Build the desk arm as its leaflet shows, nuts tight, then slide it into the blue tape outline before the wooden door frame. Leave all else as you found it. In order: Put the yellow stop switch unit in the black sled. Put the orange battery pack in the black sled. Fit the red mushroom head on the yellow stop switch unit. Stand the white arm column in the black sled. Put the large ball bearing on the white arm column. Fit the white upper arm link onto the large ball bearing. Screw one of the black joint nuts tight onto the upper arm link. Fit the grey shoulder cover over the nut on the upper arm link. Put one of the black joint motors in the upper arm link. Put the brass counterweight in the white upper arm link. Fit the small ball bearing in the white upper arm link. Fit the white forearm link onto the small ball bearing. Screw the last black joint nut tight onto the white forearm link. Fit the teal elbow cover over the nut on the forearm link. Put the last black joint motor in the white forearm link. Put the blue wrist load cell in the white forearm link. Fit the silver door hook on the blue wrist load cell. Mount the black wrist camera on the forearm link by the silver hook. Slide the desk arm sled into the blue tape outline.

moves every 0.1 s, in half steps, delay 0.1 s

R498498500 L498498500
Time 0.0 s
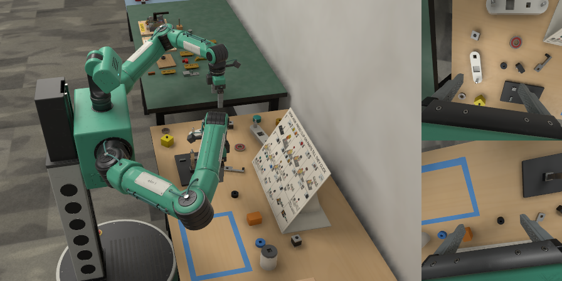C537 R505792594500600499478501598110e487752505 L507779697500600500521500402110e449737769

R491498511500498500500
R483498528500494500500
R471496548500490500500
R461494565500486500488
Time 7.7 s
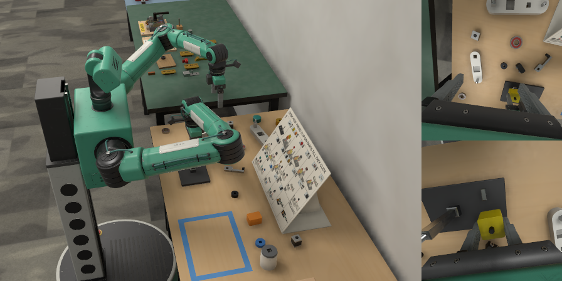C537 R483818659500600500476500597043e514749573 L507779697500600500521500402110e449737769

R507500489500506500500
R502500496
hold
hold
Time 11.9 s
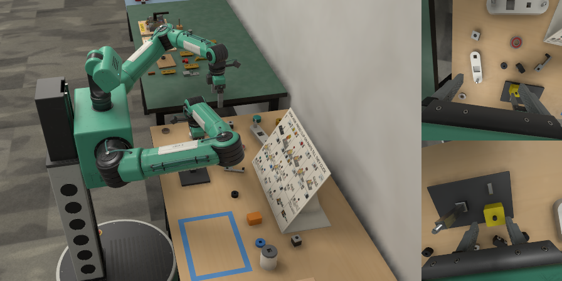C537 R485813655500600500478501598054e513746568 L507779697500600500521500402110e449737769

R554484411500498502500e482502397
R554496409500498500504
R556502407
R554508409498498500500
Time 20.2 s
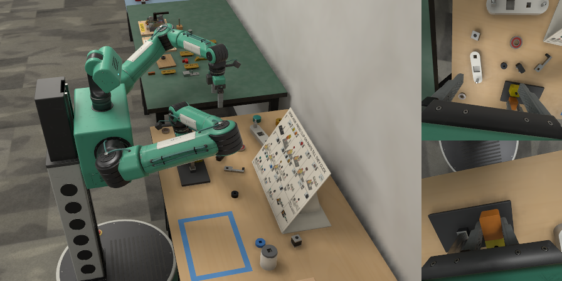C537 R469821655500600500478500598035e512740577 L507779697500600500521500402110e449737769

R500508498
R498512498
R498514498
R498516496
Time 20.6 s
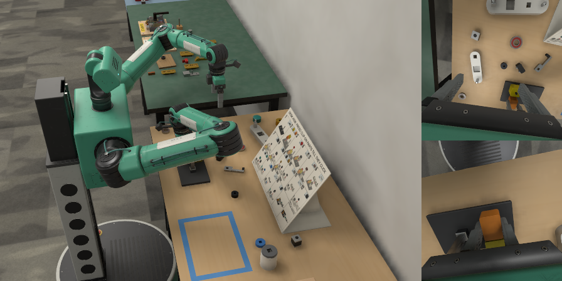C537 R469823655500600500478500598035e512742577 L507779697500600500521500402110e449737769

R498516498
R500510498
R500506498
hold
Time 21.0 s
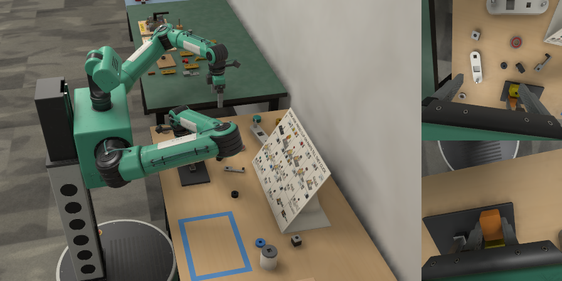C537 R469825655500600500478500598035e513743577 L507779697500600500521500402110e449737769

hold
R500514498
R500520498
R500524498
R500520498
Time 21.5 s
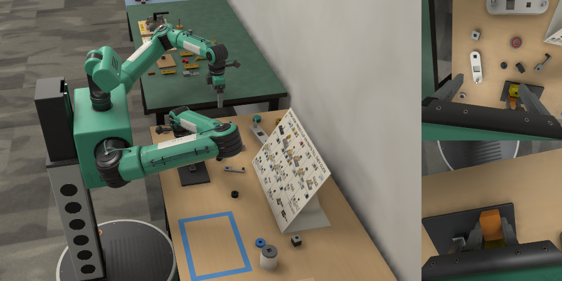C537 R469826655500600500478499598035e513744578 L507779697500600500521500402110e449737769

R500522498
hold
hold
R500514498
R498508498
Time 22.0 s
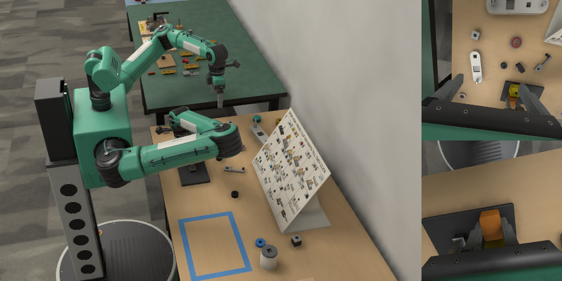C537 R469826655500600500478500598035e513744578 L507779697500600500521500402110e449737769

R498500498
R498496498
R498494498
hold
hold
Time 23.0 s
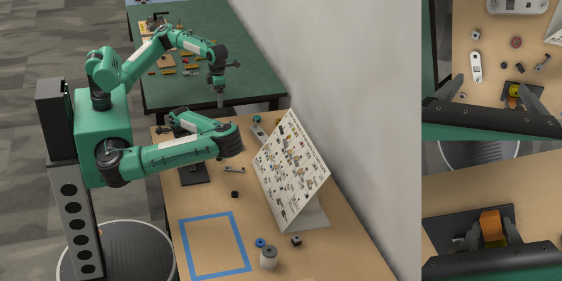C537 R469827655500600500478500598046e513744578 L507779697500600500521500402110e449737769

hold
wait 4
R498478498e495484494
R498452498
R498428498500502500500
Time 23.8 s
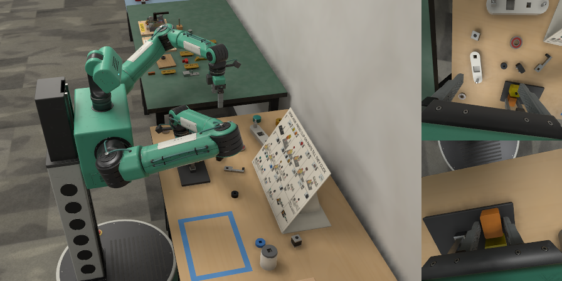C537 R469823654500600500478500598046e513743577 L507779697500600500521500402110e449737769

R503414494500504500500
R516408480500516500500
R530410464500530500500e480454432
R546422448500542500500e476460414
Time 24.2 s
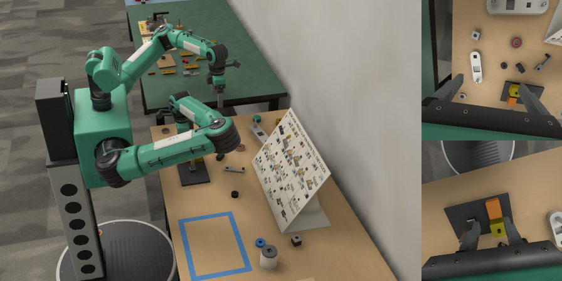C537 R473802651500600500491500600046e508731566 L507779697500600500521500402110e449737769

R557434437500554502500e475474404
R565446430500560502500e473486402
R568454426498562500508e469490405
R568464426498564500500e468496413
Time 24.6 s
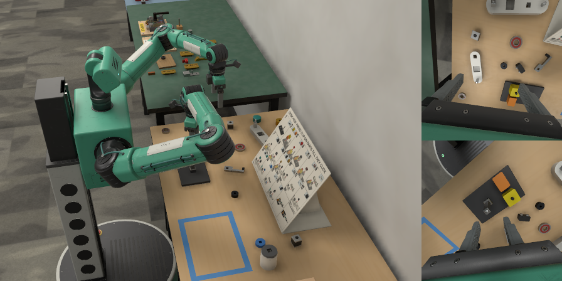C537 R487790636499600501535500594052e501726544 L507779697500600500521500402110e449737769

R570468426500566500509e466500417
R572474423500566500500e467506425
R572476423498566498508e466504433
R572478423498566498500
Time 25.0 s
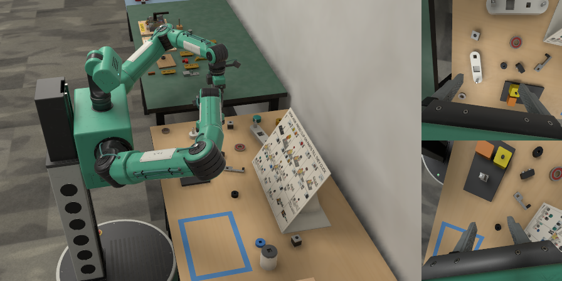C537 R501784621499600501572500569069e496726530 L507779697500600500521500402110e449737769

R570480426498566500507
R572484425498566500500
R572486425500564498504e475510461
R570488424500566498500e476508464
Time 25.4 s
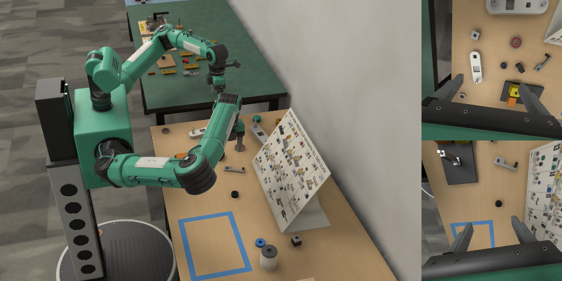C537 R517781604499600500597501524080e489729518 L507779697500600500521500402110e449737769

R570490424498566498500e481506474
R572490425498566500500e486506479
R570490426500566500500e490508485
R570492426498566498500e493506489
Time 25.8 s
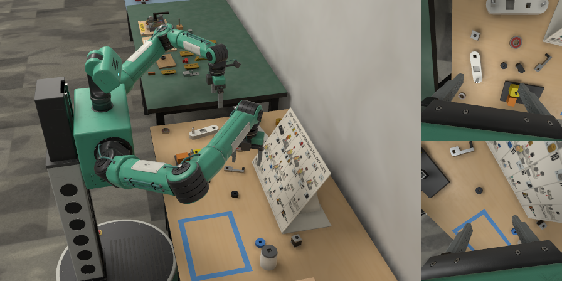C537 R533778588499600501596501474080e483731510 L507779697500600500521500402110e449737769

R572494425498566498500e497504494
R570494428500564498500
R570494426500566498500
R570496426498566500500
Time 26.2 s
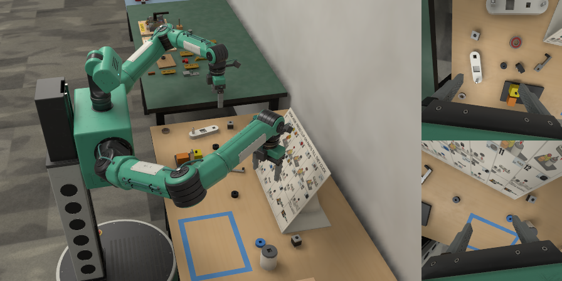C537 R550777571500600501571501430080e482732508 L507779697500600500521500402110e449737769

R570496426498566500500
R569498430498564498500e516496520
R571498430498564498500e521494528
R570496428500566498500
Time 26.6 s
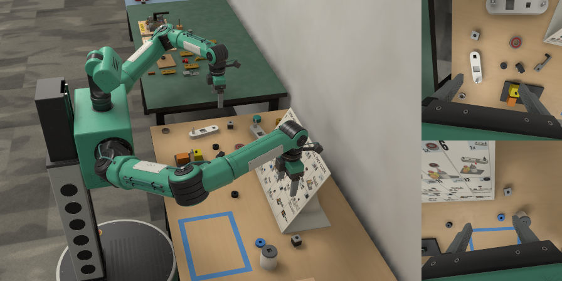C537 R566777554499600500527501404080e484733510 L507779697500600500521500402110e449737769

R570498428500566498500
R571500430498564498500
R569500432498562498500
R558502443498554498500
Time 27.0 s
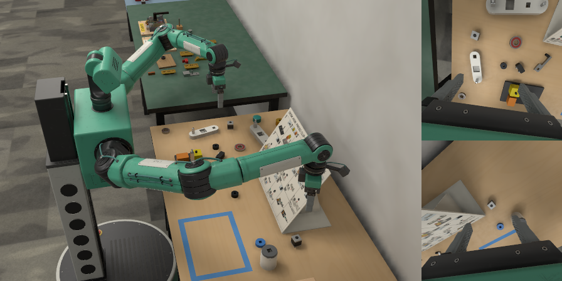C537 R582777537499600501476501403080e490734517 L507779697500600500521500402110e449737769

R545502455498544498500
R531500470498530498500
R520498482498520498500
R509498493
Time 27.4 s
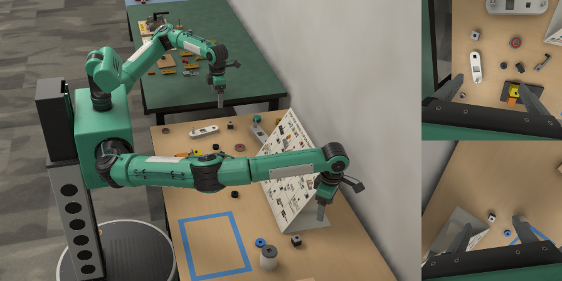C537 R591778527499600501448500415080e498737527 L507779697500600500521500402110e449737769

R500498500500502498500
hold
hold
hold
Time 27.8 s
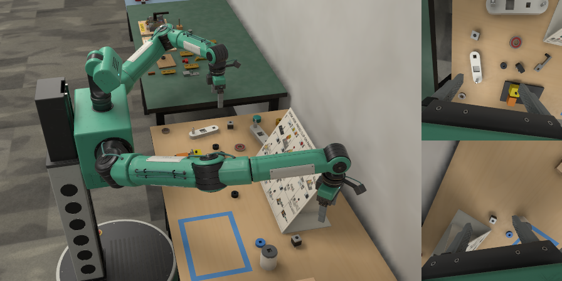C537 R592778527500600500446500416080e500737529 L507779697500600500521500402110e449737769

hold
R496498504
R497496506
hold
hold
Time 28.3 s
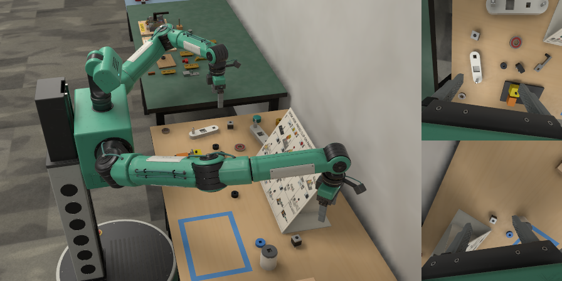C537 R592778527500600500446500416080e500737529 L507779697500600500521500402110e449737769

R496498500
hold
R486498504
R467496508
R445494510
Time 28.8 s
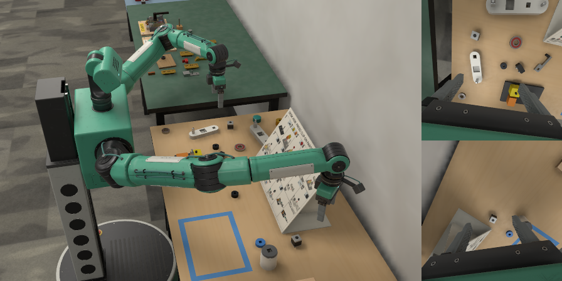C537 R590778528500600500446500416080e496736524 L508779697500600500521500402110e449737769

R423492515e444480430
R410492520
R400492523
R394492524
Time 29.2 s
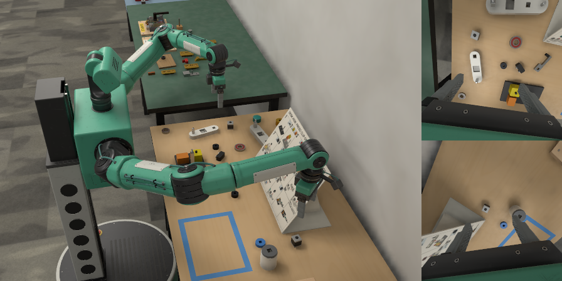C537 R571777532501600500446500416080e481733507 L507779697500600500521500402110e449737769

R394492522
R408492521
R423492517500500504500e462506470
R441494515
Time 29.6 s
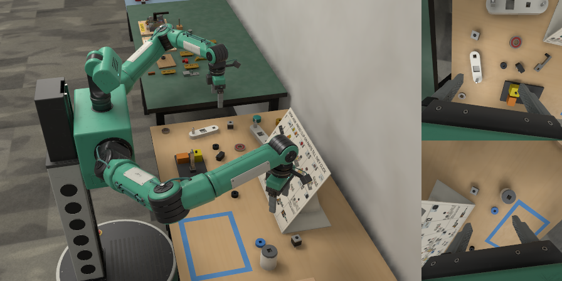C537 R551776536501600500446500416080e468736495 L507779697500600500521500402110e449737769

R459496511
R477496507
R490496503
hold
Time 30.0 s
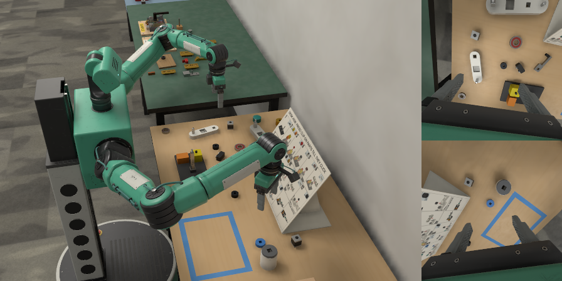C537 R545776537500600500446500416080e466738493 L507779697500600500521500402110e449737769

hold
B501498495
B504494482
B507487465
B509482451
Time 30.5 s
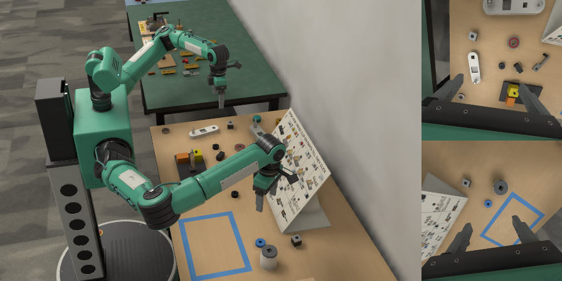C537 R543775530500600499443499418080e460737486 L511779691500600500517500401110e459737763

R499502492 B511479444
B511479444
B510481449
B507487462
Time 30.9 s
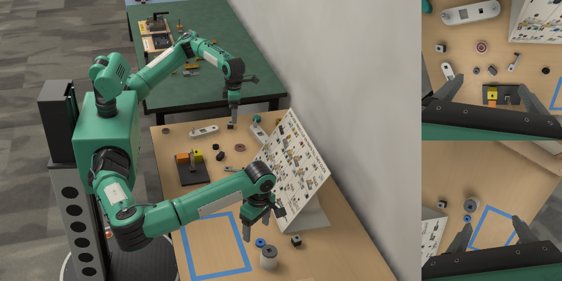C537 R532776500500600500431500428080e445738471 L525779663499600500502500400110e481737746

B504493478
hold
hold
hold
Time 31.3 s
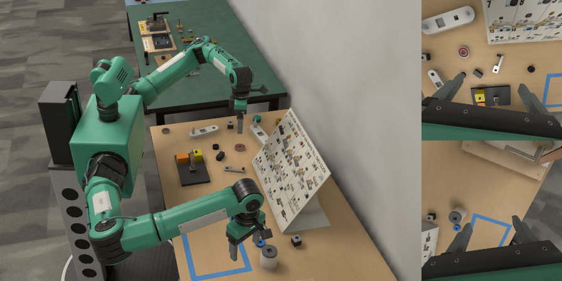C537 R524775487500600500426500433080e436737464 L529779651500600500495500400110e491737736

hold
hold
hold
hold
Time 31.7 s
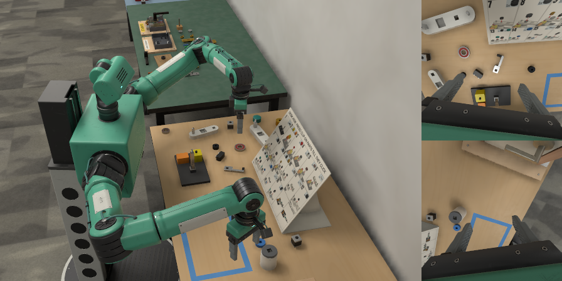C537 R524776486500600500426500433080e436738464 L529779650500600500495500400110e492737735

hold
hold
L498500504
L504504520500504498500
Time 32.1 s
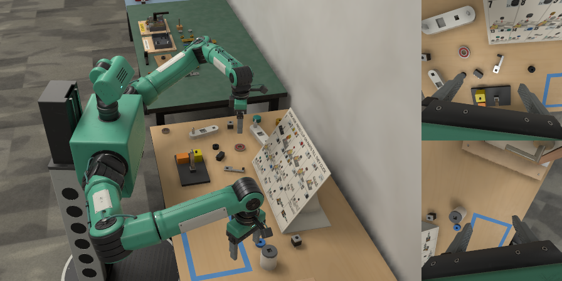C537 R524776487500600500426500433080e436738464 L529779651500600500495500400110e492737735

L511508541500508496500
L517514562499512494500
L523520576499514492500
L530524585499518492500
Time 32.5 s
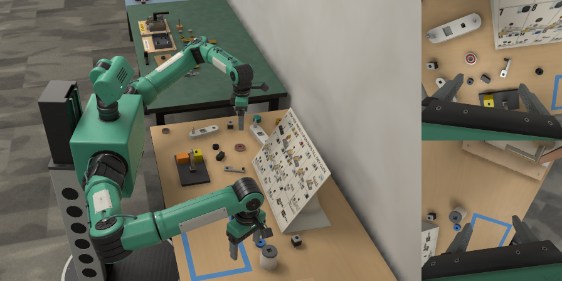C537 R525776487500600500426500433080e436738464 L533781660503600500488500401110e488740741

L537528592499522490482e460532553
L543532592497522488500e457528549
L546534589497524488473
L554538582496528486500
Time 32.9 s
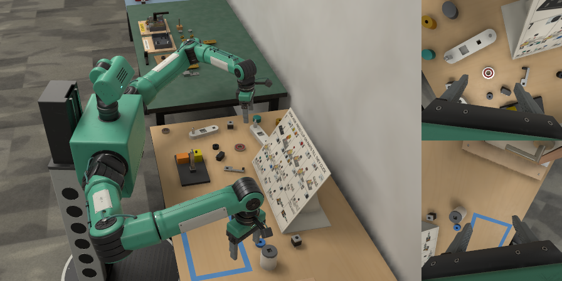C537 R524776487500600500426500433080e436738464 L542788680510599496472499404082e479747753

L560540572496530486484
L565540557494530487500
L569540540492530485500
L575542522492532485500
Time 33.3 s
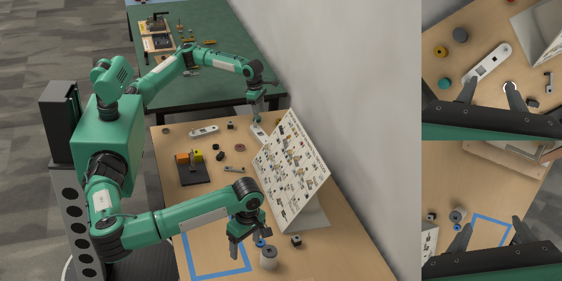C537 R525775487500600500426500433080e436738464 L556797694518598489450499413057e474756759

L577542503492532487500e528518481
L581540483490532487500
L583538464490532487500
L579538449490530487500
